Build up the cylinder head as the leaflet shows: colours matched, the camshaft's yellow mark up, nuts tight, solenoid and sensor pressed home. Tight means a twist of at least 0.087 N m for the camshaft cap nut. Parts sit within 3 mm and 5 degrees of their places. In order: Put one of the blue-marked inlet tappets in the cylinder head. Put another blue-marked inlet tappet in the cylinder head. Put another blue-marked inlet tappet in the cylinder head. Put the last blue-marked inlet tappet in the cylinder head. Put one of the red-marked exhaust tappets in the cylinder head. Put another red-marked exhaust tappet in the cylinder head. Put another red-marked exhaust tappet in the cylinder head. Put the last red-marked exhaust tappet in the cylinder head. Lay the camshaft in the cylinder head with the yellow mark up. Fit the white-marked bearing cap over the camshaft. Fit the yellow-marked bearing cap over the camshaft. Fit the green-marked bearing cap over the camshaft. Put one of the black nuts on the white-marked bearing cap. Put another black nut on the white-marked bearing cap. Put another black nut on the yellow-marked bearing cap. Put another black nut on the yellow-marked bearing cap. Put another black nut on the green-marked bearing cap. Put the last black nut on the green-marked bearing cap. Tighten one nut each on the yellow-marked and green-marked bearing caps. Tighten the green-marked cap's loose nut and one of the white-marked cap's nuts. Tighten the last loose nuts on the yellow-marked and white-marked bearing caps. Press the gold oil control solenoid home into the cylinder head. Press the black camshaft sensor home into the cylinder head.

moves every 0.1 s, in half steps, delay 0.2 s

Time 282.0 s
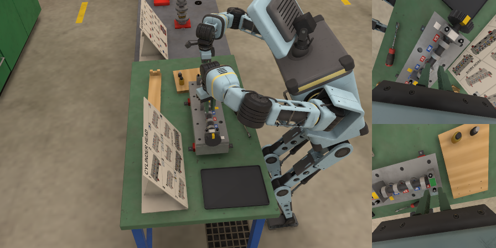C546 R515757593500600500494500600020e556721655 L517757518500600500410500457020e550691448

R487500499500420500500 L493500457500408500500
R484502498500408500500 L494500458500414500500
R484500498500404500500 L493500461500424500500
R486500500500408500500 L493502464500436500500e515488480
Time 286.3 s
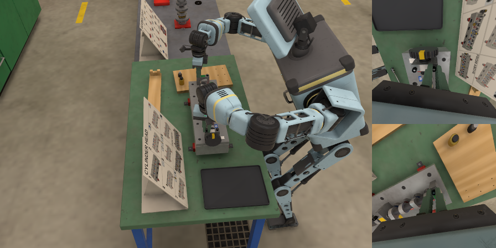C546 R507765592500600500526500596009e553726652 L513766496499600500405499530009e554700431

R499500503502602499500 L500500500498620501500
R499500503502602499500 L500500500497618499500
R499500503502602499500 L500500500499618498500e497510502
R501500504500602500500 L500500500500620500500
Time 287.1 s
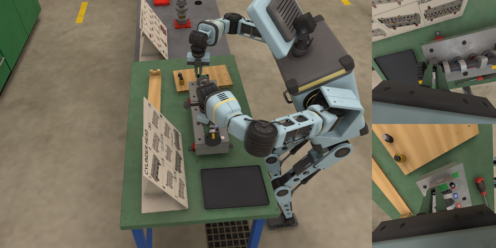C546 R506765592499600500598500482009e553727652 L513766496500600501547500588009e553706430

hold
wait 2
R502500503500500500510 L500498500500500500510
R502500503500500500509 L500498500500500500509
hold
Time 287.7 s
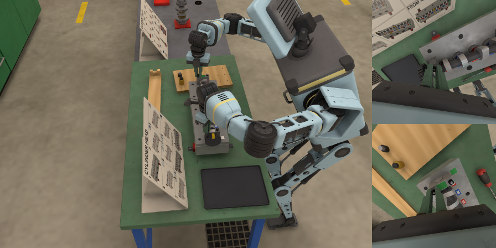C546 R506765592500600500596500472009e553727652 L513766496499600500556500583009e553706430

hold
R500498500500472500500 L500502500500474500500
R500498500501426502500e501492502 L500502500500428500500e501488504
R500500500501396502500 L500500500500394500500
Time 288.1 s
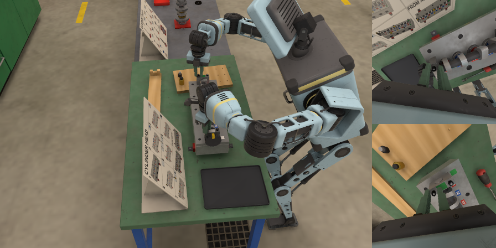C546 R507765593500600500596500472018e553727652 L513766496499600500556500583018e553706429

R500500500500384500500 L500498500500382500500
R500502500500382500500 L501500502500384500500e501488504
R500500500501380502500 L500500500500382500500
R500500500501382502500 L500500500501382502500e504482502
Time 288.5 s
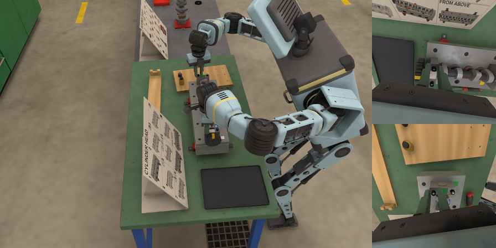C546 R507765593500600500593500537018e553727652 L513766496499600500493500600018e554704430

R500500500500382500500 L500500500501380502500
R500500500500382500500 L500500500502382499500
R500500500500382500500e501494502 L500500500502382499500e503482505
R500500500501382502500 L500500500500382500500
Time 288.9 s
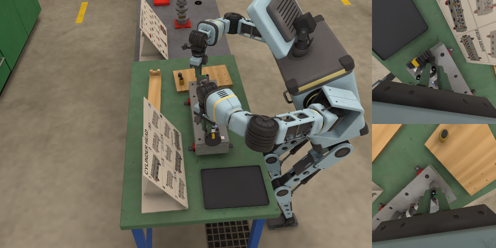C546 R507765593500600500530500595018e553727652 L513766496499600500419499558018e554701431

R500500500501382502500 L500500500498382501500
R500500500500382500500 L500500500501382502500e505480504
R500500500500384500500 L500500500501384502500
R500500500500382500500 L500498500500384500500
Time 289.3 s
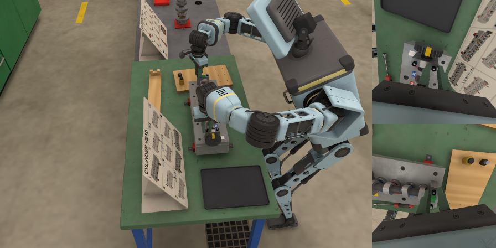C546 R507765593500600500446500584018e553726652 L513766496500600500403500475018e554697432

R500500500500382500500 L501500502500382500500e504478509
R500500500500382500500 L500500500500382500500
R500500500500380500500 L500500500500380500500
R500500500500382500500e501494502 L500500500500382500500
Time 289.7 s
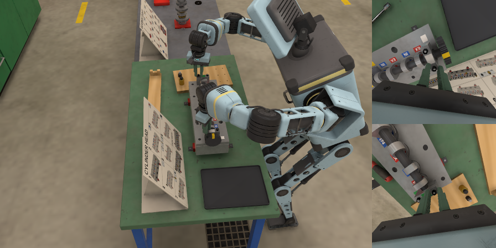C546 R507765593500600500403500524018e553727652 L513766496500600500446500416018e555693434

R500500500500382500500 L500500500500382500500e506474513
R500500500500382500500 L501498502500382500500
R500500500500384500500 L501500502500384500500
R498498501500384500500 L500500500500384500500e507472517
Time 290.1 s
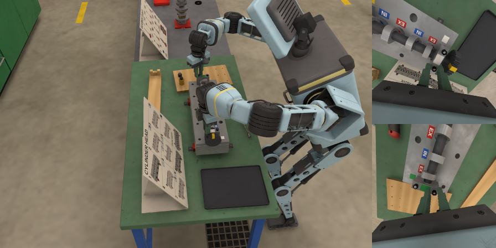C546 R507765593500600500427500432018e553726652 L513766496500600500542500409018e556688436

R498500501500384500500 L500500500500384500500
R500500500500408500500 L500500500500408500500
R500500500500454500500 L500500500500454500500
hold
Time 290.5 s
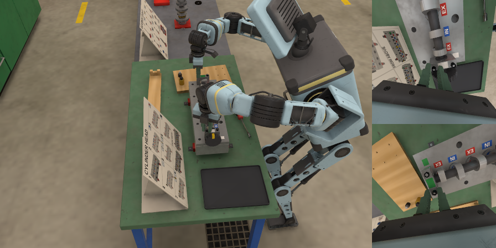C546 R507765593500600500504500400018e553726652 L513766496500600500596500473018e558682439

hold
hold
R500500500500500500482 L500500500500500500482
hold
hold
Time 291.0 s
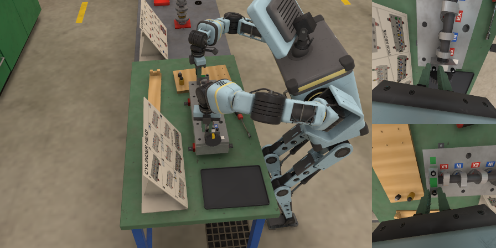C546 R507765593500600500524500403018e553726652 L513766496500600500600500493018e558681440

hold
R501500502500526500500 L500500500500528500500e496520483
R501500502500572500500 L500500500500574500500
R501500502500606500500e501496502 L500500500500606500500
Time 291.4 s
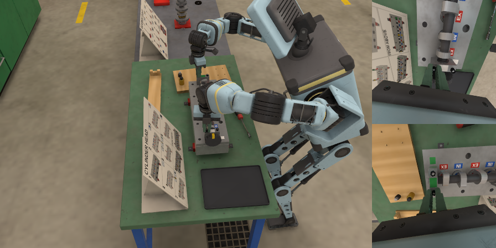C546 R507765593501600500524500403009e553726652 L513766496500600500600500493009e558681440

R501500502500618500500 L500500500500616500500
R501500502500620500500 L500500500500616500500
R501500502500618500500 L498500501500616500500
R501500502499618498500e500496500 L498500501500618500500
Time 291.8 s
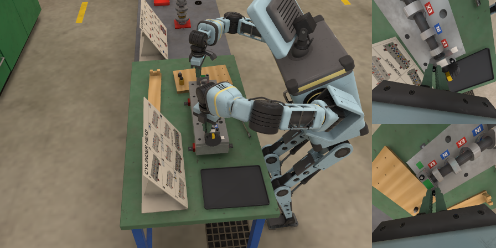C546 R507765592500600500469500405009e553726652 L513766496500600500580500440009e556688436

R501500502499618498500 L498500501500618500500
R501500502500618500500 L498500501500618500500
R501500502500618500500 L498500501500618500500e497518492
R501500502499618498500 L498500501500616500500
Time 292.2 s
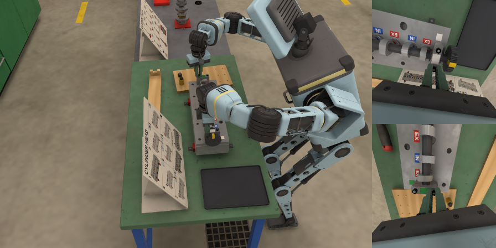C546 R507765592500600500407500463009e553726652 L513766496500600500506500400009e555694433

R501500502499620498500 L498500501501618502500e498514494
R501500502501620497500 L498500501500620500500
R501500502501618497500e500494500 L499500503500618500500
R501500502499618498500 L499500503500616500500
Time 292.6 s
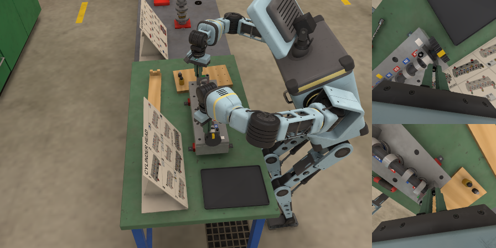C546 R506765592500600500418500557009e553727652 L513766496500600500420500439009e555697432

R501500502500616500500 L499500503500616500500
R501500502501618497500 L499500503500620500500e499510496
R501500502499618498500 L499498503500620500500
R501500502500620500500 L499498503500618500500
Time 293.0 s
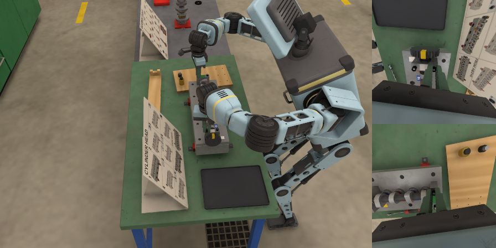C546 R506765592500600500480500598009e553726652 L513766496500600500401500511009e554701431

R501500502500618500500 L501498502500618500500
R501500502499618498500e501498502 L501498502500620500500e499512498
R501500502499618498500 L501498502499618498500
R501500502500620500500 L501498502499618498500
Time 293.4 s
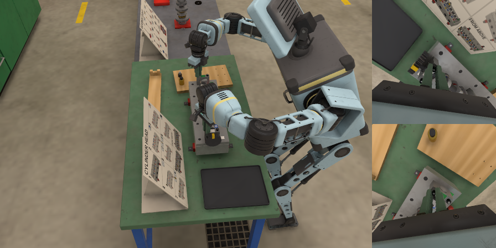C546 R506765593500600500570500571009e553727652 L513766496499600500454499589009e554704430

R501500502500616500500 L501498502499616498500e499508498
R501498502499592498500 L500498500500592500500
R501498502500544500500 L500498500500544500500
R501498502500512500500
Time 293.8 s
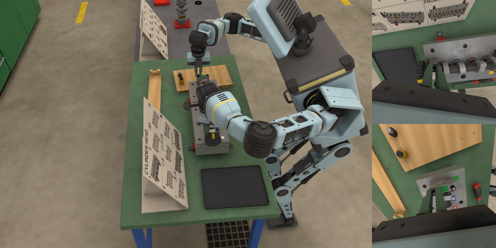C546 R506765593500600500600500502009e553727652 L513766496500600500529500596009e553707430

hold
hold
R501498502502500499510 L500498500500500500510
R501498502502500499509 L500498500498500501509
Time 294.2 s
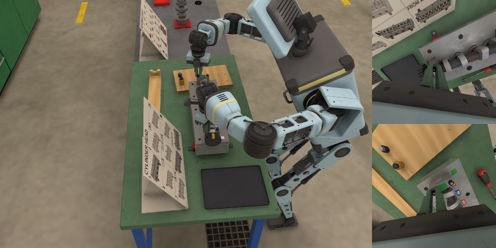C546 R507765593500600500596500472009e553727652 L513766496500600501556500583009e553707429

hold
R500500500
R499500498500472500500 L502502499502474499500
R499500498500426500500e502494503 L502502499502428499500
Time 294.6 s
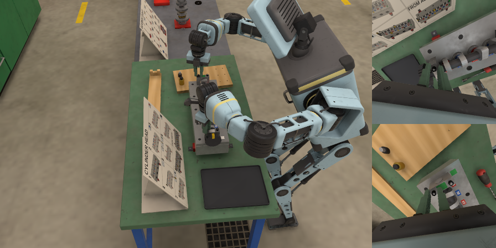C546 R507765593500600500596500472018e553727652 L513766496499600500556501583018e553707430

R500500500500394500500 L500500500500396500500
R500500500500384500500 L498498501500384500500e501486504
R500502500500382500500 L500500500500382500500
R500500500498380501500 L500500500500380500500e502484503
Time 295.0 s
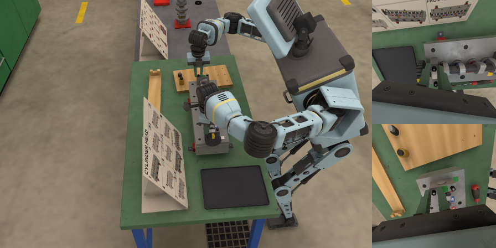C546 R507765593500600500598500517018e553726652 L513766496500600500515500599018e553706430

R500500500498382501500 L501500502500382500500
R500500500501384502500 L501498502501384502500
R500500500501382502500e500494500 L500500500501382502500e504484502
R502500499500382500500 L499500498500380500500
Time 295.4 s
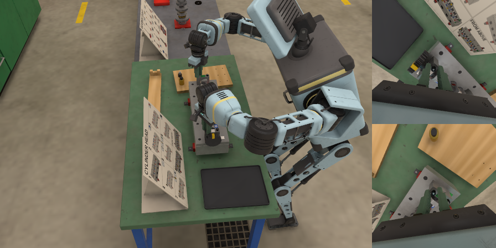C546 R507765593501600500559500581018e553727652 L513766496500600500442500581018e553703431

R500500500500382500500 L500500500500382500500
R500500500498380501500 L500500500500382500500e504484502
R500500500498382501500 L500500500501382502500
R500500500500382500500 L500500500501382502500e503482505
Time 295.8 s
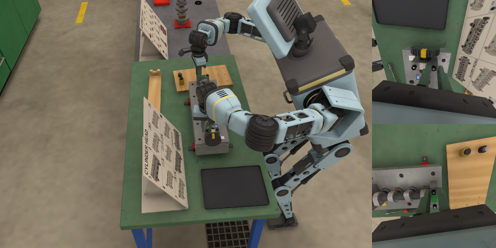C546 R507765593500600500466500594018e553726652 L513766496500600500400500497018e554700431

R500500500501382502500 L500500500500384500500
R500500500501382502500 L500500500500382500500e504478507
R500500500500382500500 L501500502500382500500
R500500500500384500500 L501500502500382500500
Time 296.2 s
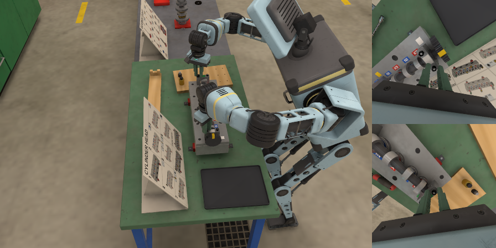C546 R507765593500600500406500534018e553727652 L513766496500600500438500422018e555697432

R500500500500382500500e501494502 L500500500500382500500e506478508
R500500500500382500500 L499498498501382502500
R500498500500380500500 L500498500500382500500
R500500500500382500500 L500500500500382500500e504474517
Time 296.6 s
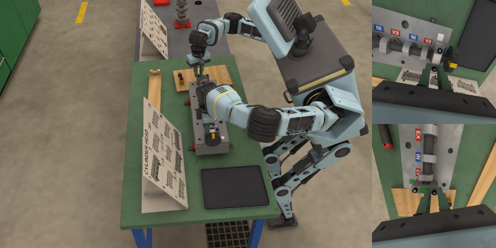C546 R507765593500600500413500451018e553726652 L513766496500600500520500402018e555692434

R498500501500384500500 L500500500500382500500
R500500500500382500500 L500500500500382500500
R500500500501408502500 L501500502500408500500
R500500500501454502500 L500500500500456500500
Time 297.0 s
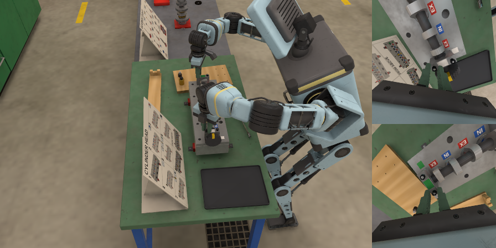C546 R507765593501600500482500402018e553726652 L513766496500600500588500453018e557687437

hold
hold
L500500500500500500500
hold
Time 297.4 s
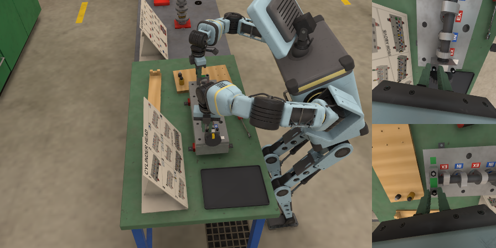C546 R507765593500600500525500403018e553727652 L513766496500600500600500493018e557685438

hold
R500500500499500498482 L500500500500500500482
hold
R500500500500500500500
hold
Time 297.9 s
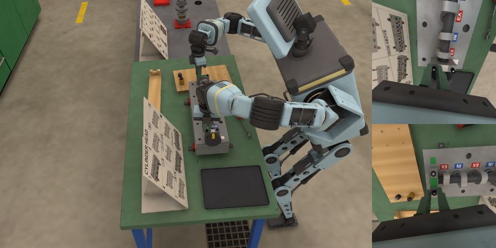C546 R507765593501600500524500403011e553727652 L513766496500600500600500493010e557685438

R498500501500526500500 L500500500500526500500
R498500501500574500500e501494502 L500500500500572500500
R498500501500608500500 L500500500500606500500
R498500501500618500500 L500500500500616500500e497518488
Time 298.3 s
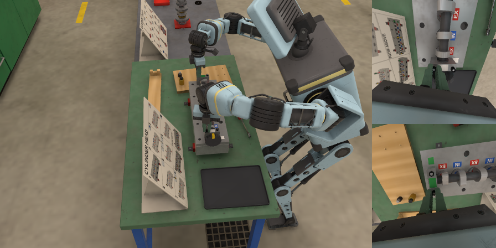C546 R507765593501600500518500402009e553727652 L513766496500600500599500486009e557685438

R499500503500618500500 L500500500500618500500
R499500503500618500500 L498500501500618500500
R499500503500620500500 L498500501500618500500
R499500503500620500500e501496502 L498500501500618500500
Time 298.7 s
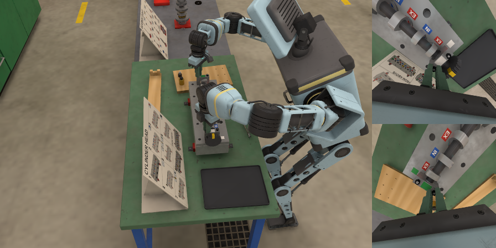C546 R507765592500600500432500427009e553726652 L513766496500600500548500412009e556690435

R499500503500620500500 L498500501500618500500
R499500503499620498500 L498500501500616500500e497516495
R502500503499618498500 L498498501500616500500
R502500503502620499500 L498498501500620500500
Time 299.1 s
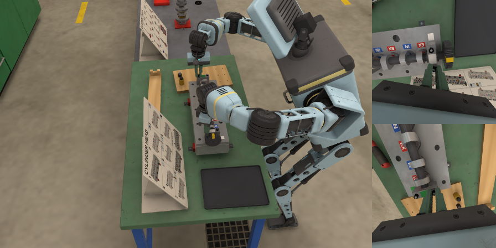C546 R507765592500600500400500494009e553726652 L513766496500600500473500404009e555695433

R502500503502620499500 L498498501500618500500e498514494
R502500503501618497500 L498498501500616500500
R502500503499618498500e501494502 L499498503500618500500
R502500503499618498500 L499498503500618500500
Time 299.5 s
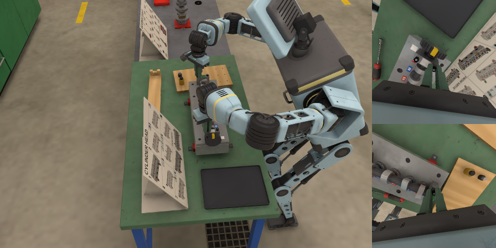C546 R506765592500600500440500580009e553727652 L513766496500600500405500468009e554699431

R504500502501620497500 L499498503500618500500e498514497
R504500502501620497500 L499498503500618500500
R503500501499618498500 L499498503500618500500
R503500501499618498500 L501498502500616500500e497508499
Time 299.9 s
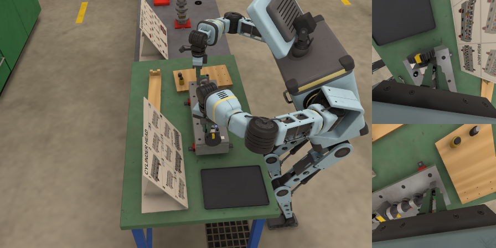C546 R506765593500600500512500599009e553726652 L513766496499600500410499543009e554702430

R503500501499618498500 L501498502499616498500
R503500501499618498500 L501498502499618498500
R503500501499618498500 L501498502500618500500
R503500501499618498500 L501498502500618500500e499506498
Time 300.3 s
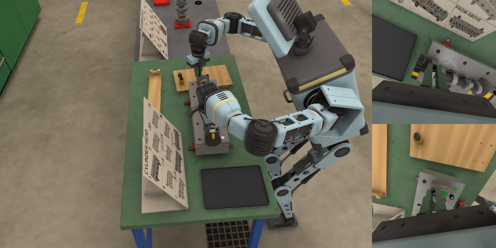C546 R506765593500600500589500545009e553726652 L513766496500600500485500599009e553705430

R502500499499592498500e498496501 L500498500500592500500
R500500500500546500500 L500498500500546500500
hold
hold
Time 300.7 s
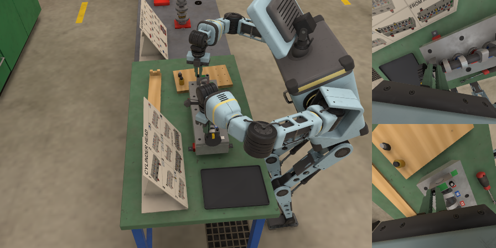C546 R507765593500600500596500474009e553727652 L513766496500600501555500583009e553707429

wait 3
L502496499
hold
hold
R500500500500500500510 L502496499498500501510
R500500500500500500509 L502496499500500500509
hold
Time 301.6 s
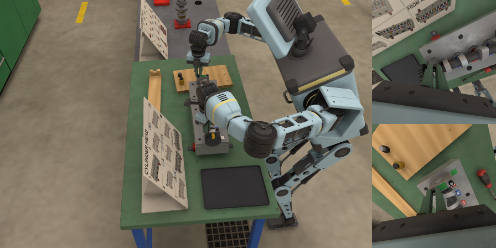C546 R507765593500600500596500473010e553726652 L513766496499600501556500583009e553707429

L500502500499500498500
R500500500500474500500 L498502501499474498500
R500500500500428500500 L500500500500428500500
R500498500500396500500 L500500500501396502500
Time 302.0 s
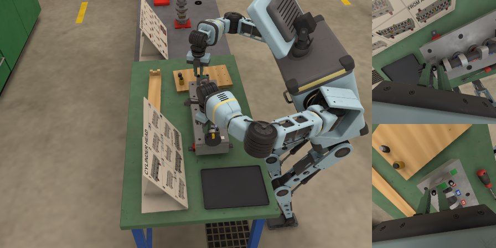C546 R507765593500600500597500475018e553726652 L513766496500600500554500584018e553707429

R500498500500384500500 L500500500500384500500e503488501
R500500500500382500500 L500500500500382500500
R500502500501382502500 L500500500500382500500
R500502500501382502500 L501500502500382500500e502484503
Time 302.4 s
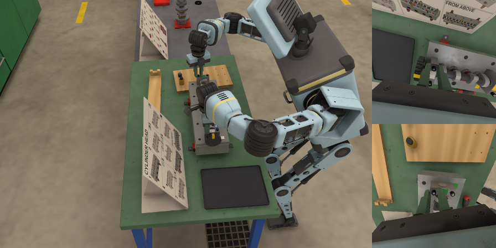C546 R507765593500600500592500538018e553726652 L513766496500600500493500600018e553705430

R502500499500382500500 L500498500501382502500
R500500500500380500500 L500498500501382502500
R500500500500382500500 L500502500500382500500e502486503
R500498500500384500500 L500500500500382500500
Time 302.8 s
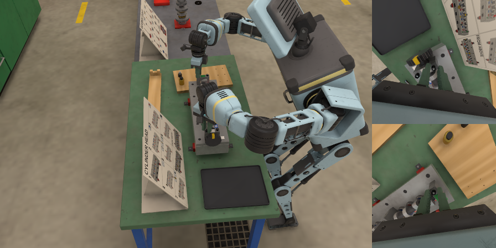C546 R507765593500600500519500598018e553727652 L513766496499600500413499549018e554702430

R500500500498384501500e502494503 L500500500500382500500e503482505
R500500500498382501500 L500500500501382502500
R500500500501382502500 L500500500501382502500
R500498500501382502500 L500498500500384500500e504478507
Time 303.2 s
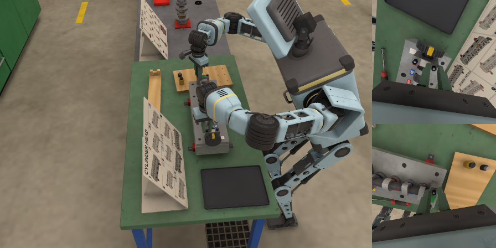C546 R507765593500600500438501578018e553726652 L513766496500600500406500465018e554699431

R500500500500382500500 L500500500500382500500
R501500502500382500500 L501500502500382500500
R500500500500382500500 L501500502501382502500e504480507
R500500500500380500500 L500498500501382502500
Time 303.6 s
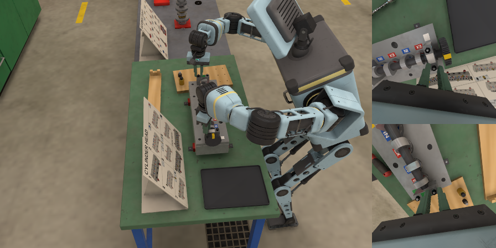C546 R507765593500600500400500503018e553727652 L513766496500600500466500406018e555695433

R500500500500382500500e501494502 L500500500500382500500
R500500500500384500500 L500500500502384499500
R500500500500382500500 L500500500500384500500e506474513
R500500500500382500500 L500500500500384500500
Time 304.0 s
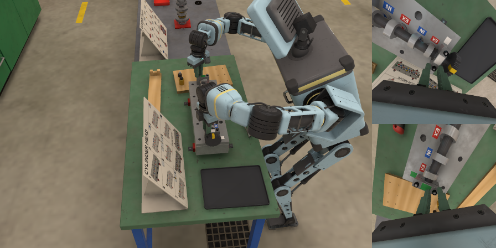C546 R507765593500600500434500425018e553726652 L513766496500600500551500414018e556691434

R500500500500382500500 L500500500500380500500
R500500500498408501500 L500500500500408500500
R500500500500456500500 L500500500500456500500
R500500500500488500500 L500500500500488500500
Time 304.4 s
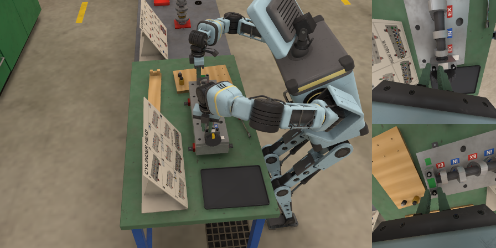C546 R507765593501600500513500401018e553726652 L513766496499600500598501482018e557686437

hold
hold
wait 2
L500502500
hold
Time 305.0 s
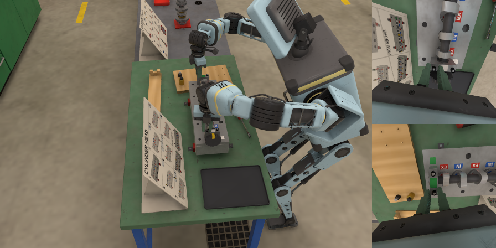C546 R507765593500600500524500403018e553727652 L513766496499600500600501492018e557685438

hold
hold
R500500500500500500482 L500500500500500500482
hold
hold
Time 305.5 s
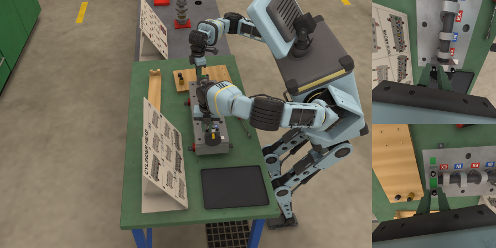C546 R507765593500600500524500403018e553727652 L513766496499600500600501492018e557685438

hold
R498500501500526500500 L500500500500526500500
R498500501500572500500e501494502 L500500500500572500500e497510492
R498500501500606500500 L500500500500606500500
